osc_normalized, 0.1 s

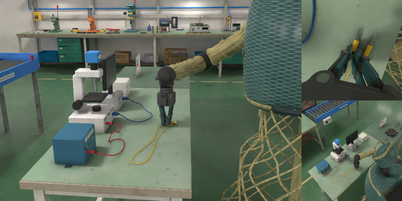R 539 -81 23, 0 3 -100, -99 12 1, 11. Base. Camera 264 1352 598, 23 -92 -31, -97 -24 -1

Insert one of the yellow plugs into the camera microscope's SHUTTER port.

[0.001, -0.002, 0.030, 0.000, 0.000, 0.000, 1.00, 0.000, 0.000, 0.000]
